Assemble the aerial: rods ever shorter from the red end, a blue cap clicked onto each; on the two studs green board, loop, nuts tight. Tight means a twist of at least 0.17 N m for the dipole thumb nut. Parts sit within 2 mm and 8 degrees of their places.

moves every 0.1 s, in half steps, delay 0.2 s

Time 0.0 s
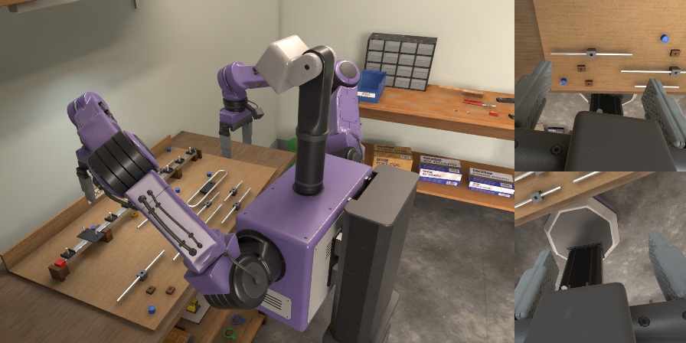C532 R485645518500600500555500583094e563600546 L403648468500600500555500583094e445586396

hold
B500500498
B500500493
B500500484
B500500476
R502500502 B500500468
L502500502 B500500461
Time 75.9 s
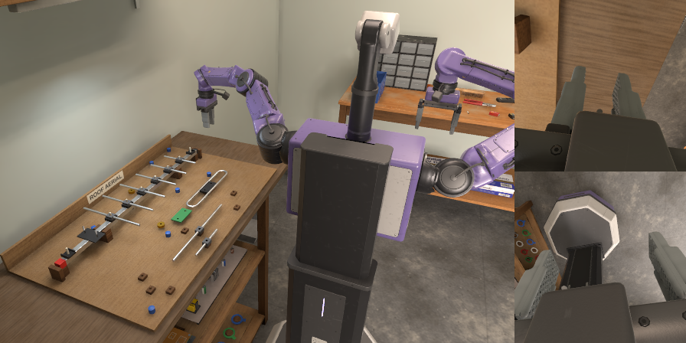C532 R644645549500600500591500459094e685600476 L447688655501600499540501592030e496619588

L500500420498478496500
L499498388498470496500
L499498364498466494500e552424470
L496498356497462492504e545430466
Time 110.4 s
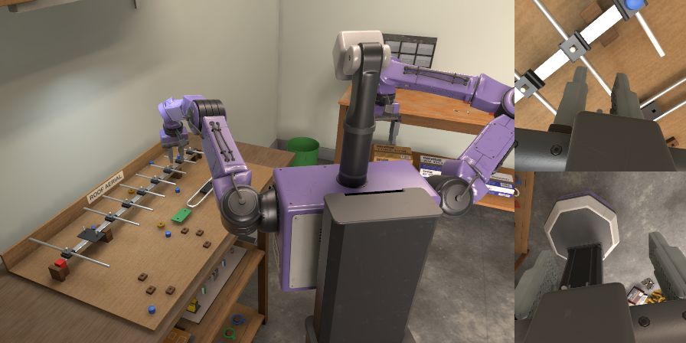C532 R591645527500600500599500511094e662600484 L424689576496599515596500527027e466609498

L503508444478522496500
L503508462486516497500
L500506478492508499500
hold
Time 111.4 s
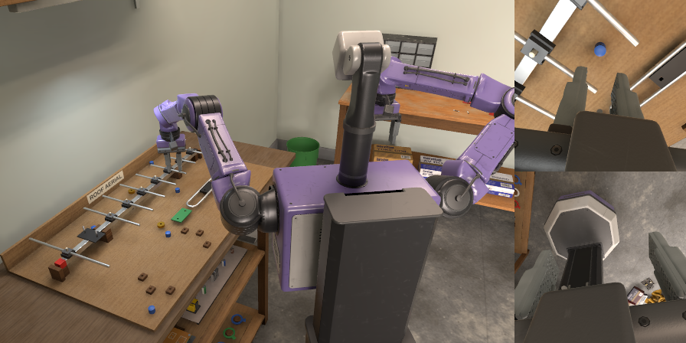C532 R591645527500600500599500511094e662600484 L425690564500600500599500511027e465606496

L500552500
L500568500
L500578498
L500580498
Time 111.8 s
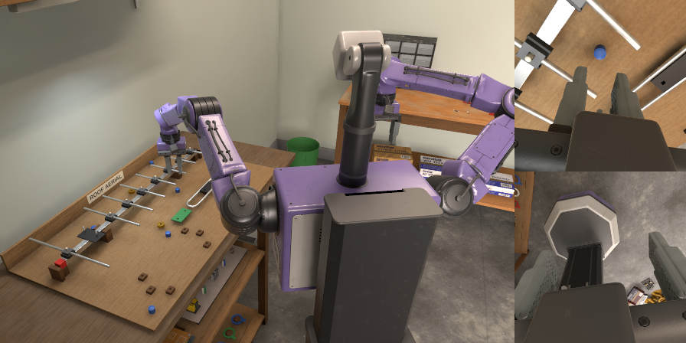C532 R591645527500600500599500511094e662600484 L425695564500600500599500511027e464609497

L500572498
L500560500500500500500
L500542500
L500526500
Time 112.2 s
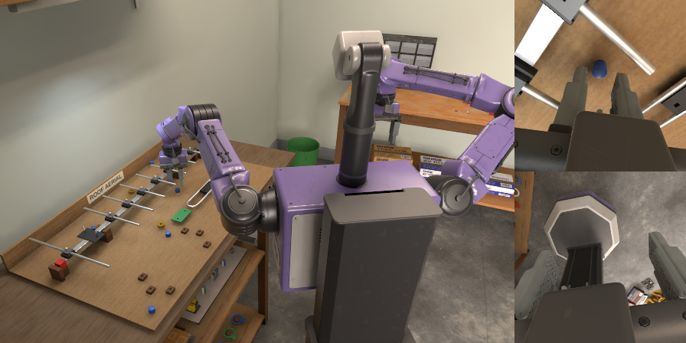C532 R591645527500600500599500511094e663600484 L425708564500600500599500511027e463615500

L500514500
hold
hold
hold
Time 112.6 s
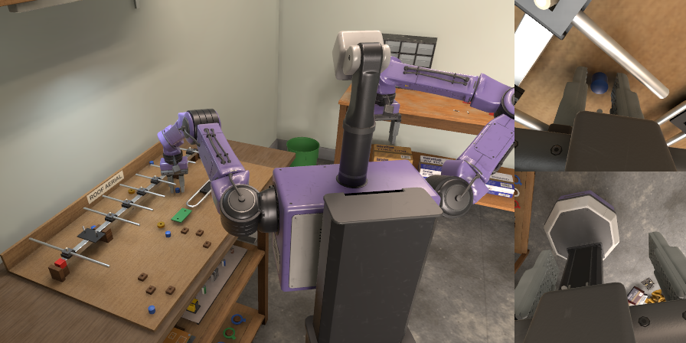C532 R591645527500600500599500511094e662600484 L425713564500600500599500511027e462618501

L500498498500500500473
hold
hold
L500500500
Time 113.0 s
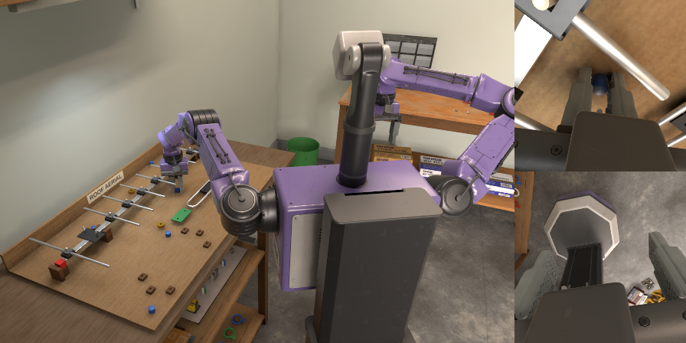C532 R591645527500600500599500511094e662600484 L425713564500600500599500511016e462617500

L500498500
L500492500
L500480500
L500456500
L498432500
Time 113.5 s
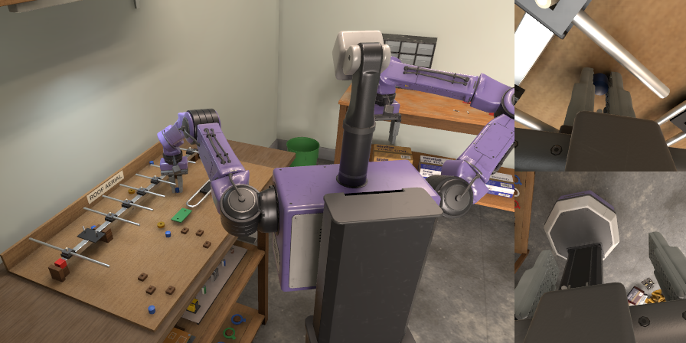C532 R591645527500600500599500511094e662600484 L425712564500600500599500511016e463617500

L490406499500496500500
L478394498498490500500
L456402498498482500500
L434422497498474498500
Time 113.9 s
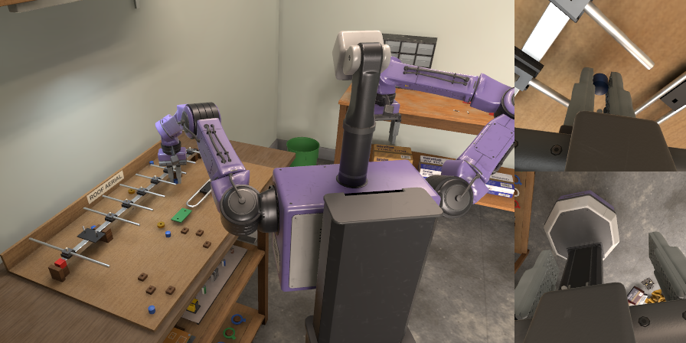C532 R591645527500600500599500511094e662600484 L423698564500600500599500513016e463610497

L421454496500468498500
L421480496500468500500
L438498497500474500500
L458504499500484502500
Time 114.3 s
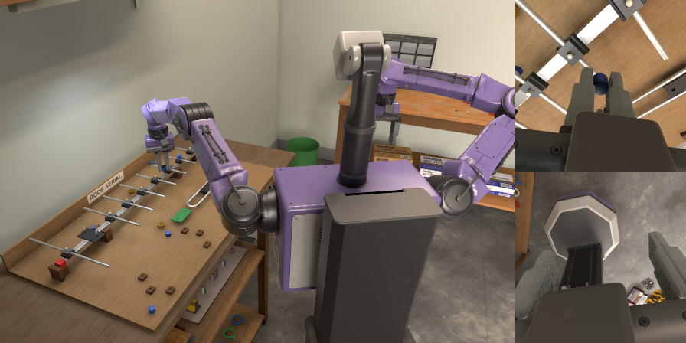C532 R591645527500600500599500511094e663600484 L412688563501600499596499529016e457613496

L478504500
L490502501500496502500
hold
hold
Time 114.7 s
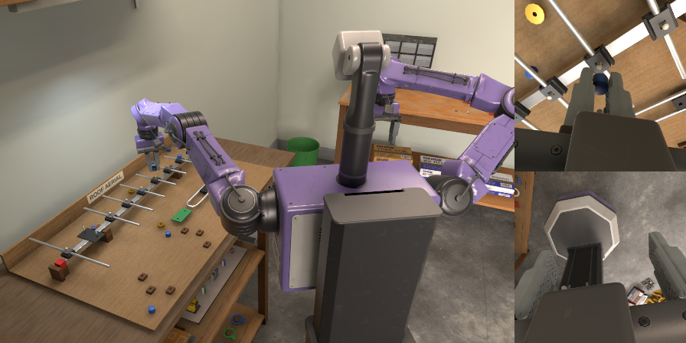C532 R591645527500600500599500511094e663600484 L406689563500600499593500536016e454618496

hold
L502508498502500500500
L502518500
L502530500
L500538500
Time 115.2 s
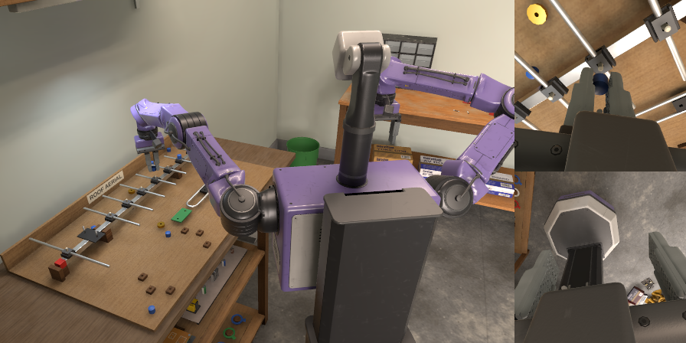C532 R591645527500600500599500511094e662600484 L406689563500600500593500537016e454618496

L500540500
L500538500
L500536500502500500500
L500536498
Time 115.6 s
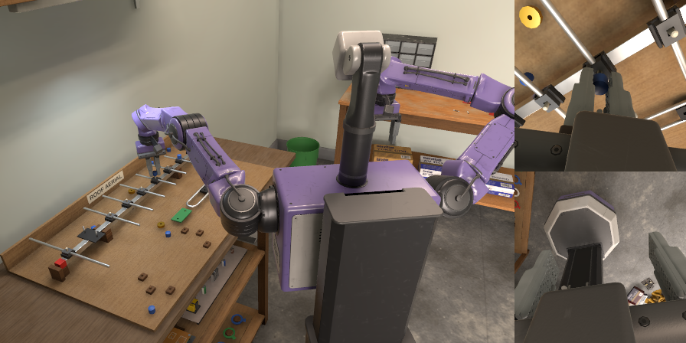C532 R591645527500600500599500511094e662600484 L406695563500600500593500537016e454620497

L500530500
L500532498
hold
L500530498
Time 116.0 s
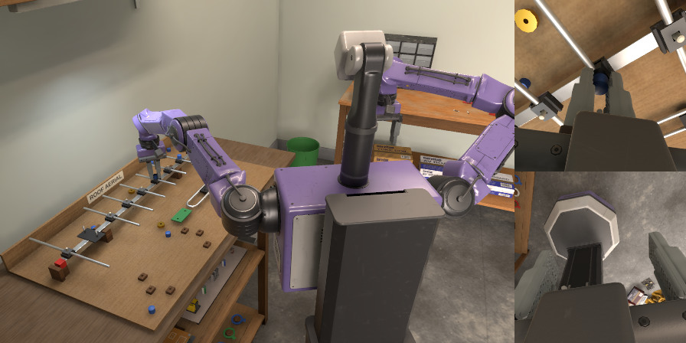C532 R591644526499600500599500511094e663600484 L406697563499600502593500537016e454621497

L500520498
L500508498
L500498498
L500490498
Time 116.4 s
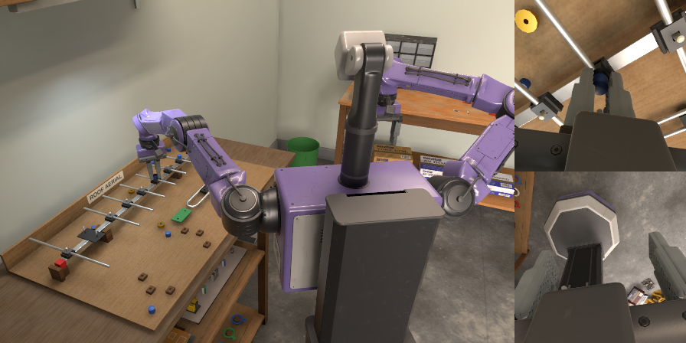C532 R591645527500600500599500511094e663600484 L406697563499600502593500537016e454621497

L502488498
hold
L502490500
hold
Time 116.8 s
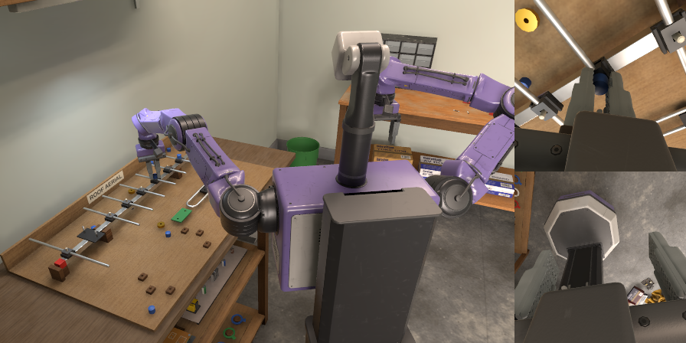C532 R590645527500600500599500511094e662600484 L406696563500600501593500537016e454619497

hold
hold
L502502500
L502506500
hold
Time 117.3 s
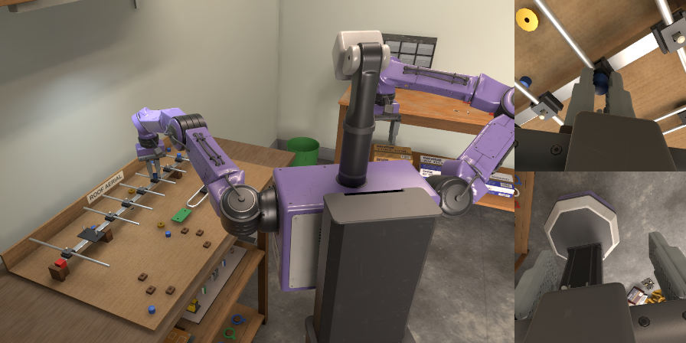C532 R591645527500600500599500511094e662600484 L406696563500600501593499537016e454620497

L500502498498500500511
hold
hold
hold
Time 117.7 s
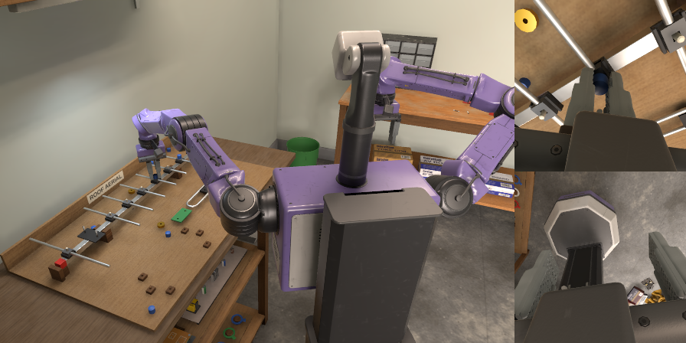C532 R591645527500600500599500511094e662600484 L406697563500600501593500537027e454620497

L500500500
L500488498
L496474494500496500500e506486498
L487460483500484500500
L478458470500472500504
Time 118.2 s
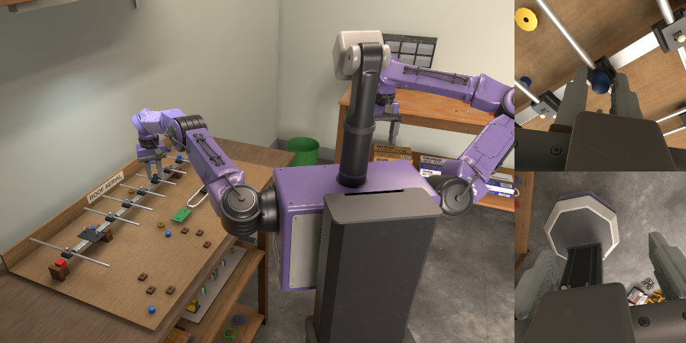C532 R591645527500600500599500511094e662600484 L406696563500600500593500537027e454619497

L469466460500462500500
L462478455500458500500
L460490453500456500500
L462496453500456500500
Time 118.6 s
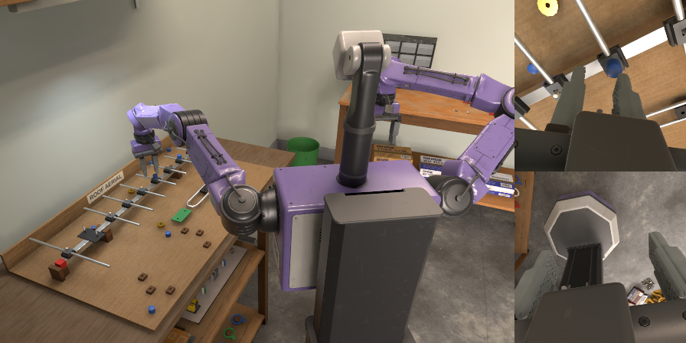C532 R591645527500600500599500511094e662600484 L402690558500600501586500551031e453614494

L462500453500456500500
L462500453500456500500
L462500453498456498500
L462500453498456498500
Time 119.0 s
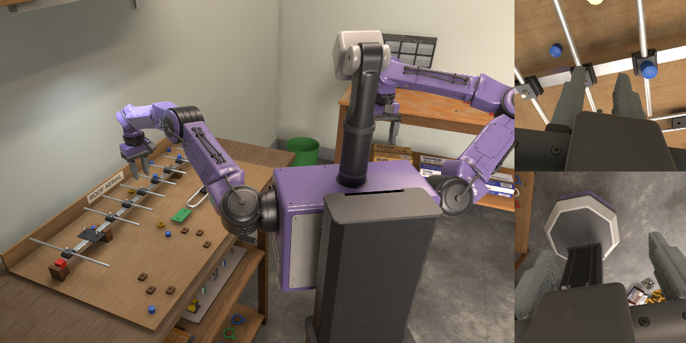C532 R591645527500600500599500511094e662600484 L396689550500600501570500571031e451611491

L466504457498460500500
L469506460500464500500
L478506472500472500500
L484506481500482500500
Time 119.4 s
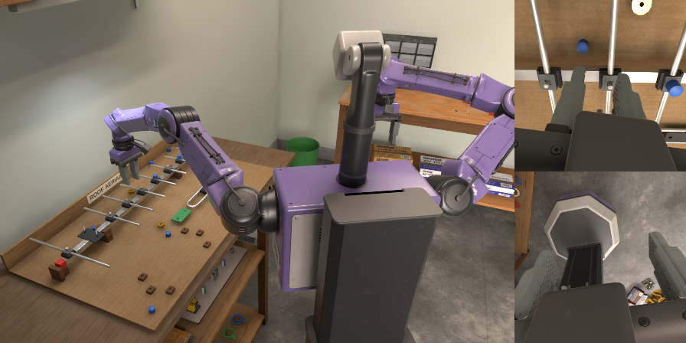C532 R591645527500600500599500511094e662600484 L390689543500600500550500586031e449610489

L493504491500490500500
hold
hold
hold
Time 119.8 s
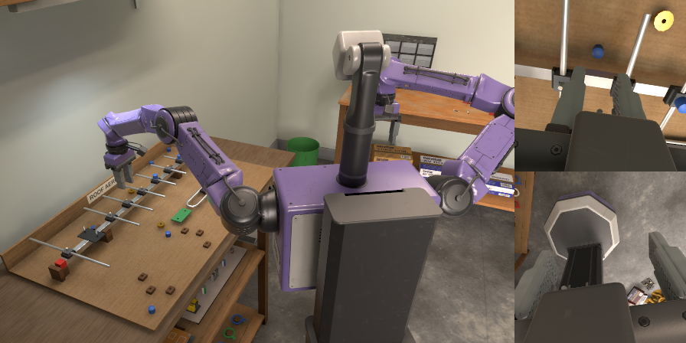C532 R591645527500600500599500511094e662600484 L387690539500600500540500591031e448610488

L500512500
L500528500
L500550498
L500568498
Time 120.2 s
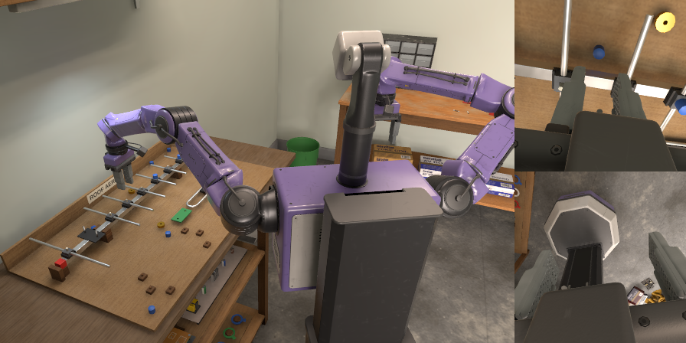C532 R591645527500600500599500511094e662600484 L387692539500600500540500592031e448611488

L500578498
L500580500
L500570500
L500558500
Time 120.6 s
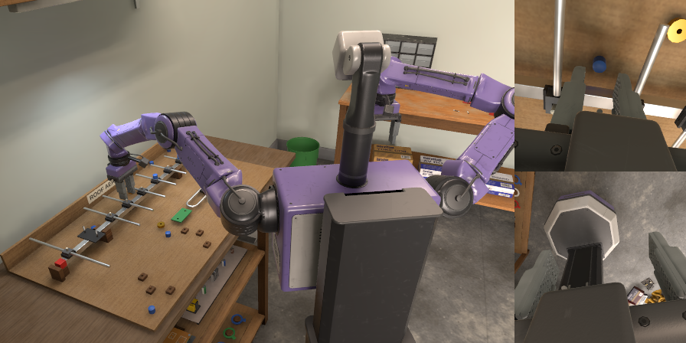C532 R591645527500600500599500511094e663600484 L387704539501600500540500592031e447616490

L500542498
L500528498500500502500
hold
hold
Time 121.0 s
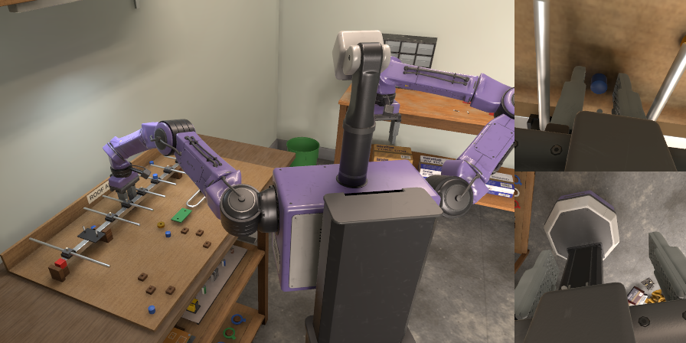C532 R591645527500600500599500511094e663600484 L387712539500600500540500592031e446621491

hold
hold
L500500500500500500469
hold
hold
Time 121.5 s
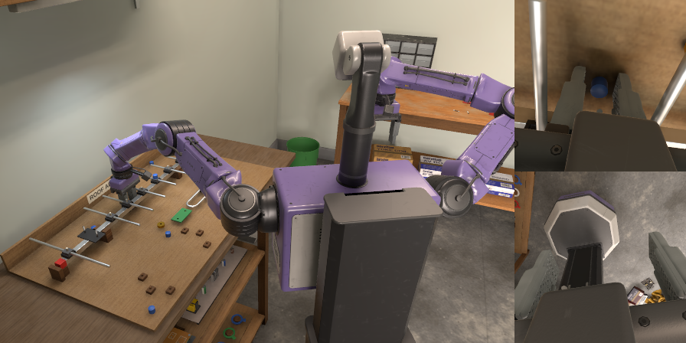C532 R591645527500600500599500511094e662600484 L387713539500600500540500592031e446621491

hold
L500494500
L500486500
L500464500
L502436500
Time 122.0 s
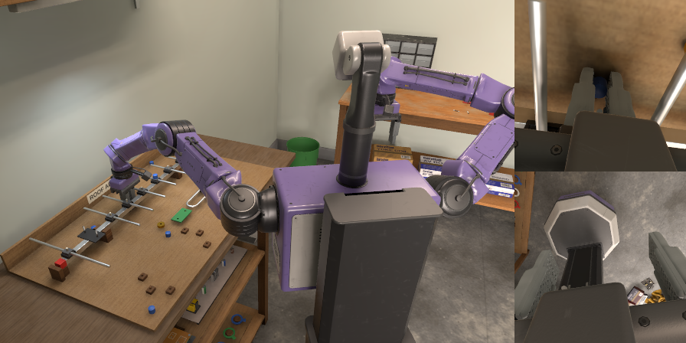C532 R591645527500600500599500511094e662600484 L387713539500600500540500592015e446621491

L506408504e517452493
L513388507
L525394516
L544416527
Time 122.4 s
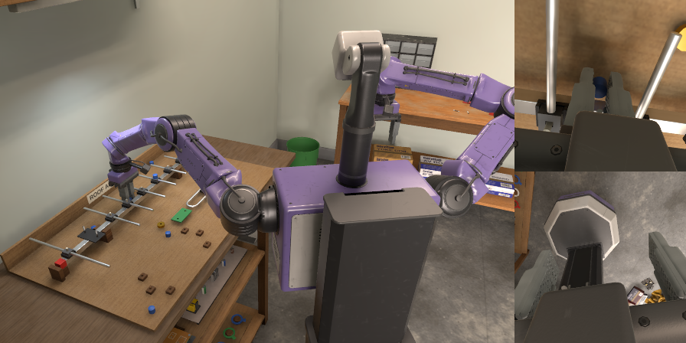C532 R591645527500600500599500511094e662600484 L387702539500600501540500592015e448613490

L551450530
L546478528
L532494520
L517502511
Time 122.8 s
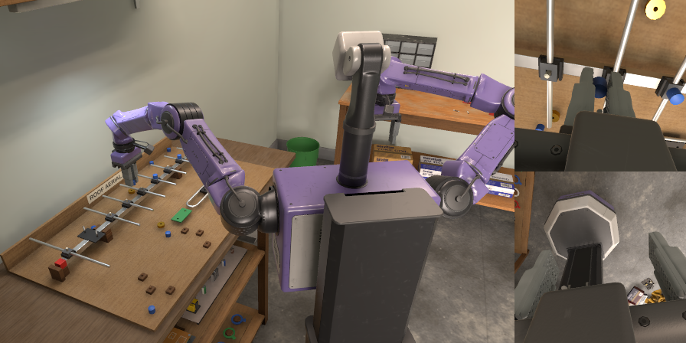C532 R591645527500600500599500511094e662600484 L394688543499600500540500592015e454607490

L506502504
hold
hold
L500508500
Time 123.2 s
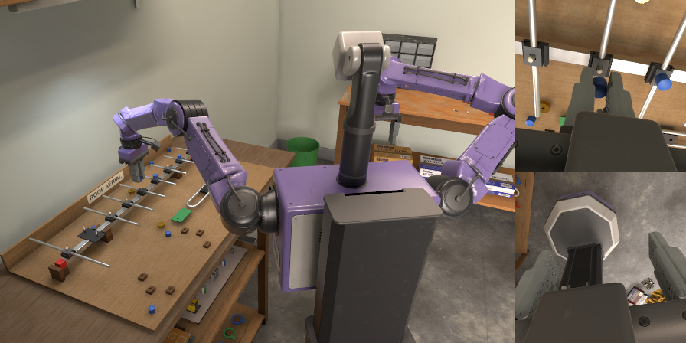C532 R591645527500600500599500511094e662600484 L397688545500600500540500592015e455606490

L500518500
L502532500
L502538500
L502540500
L500536500
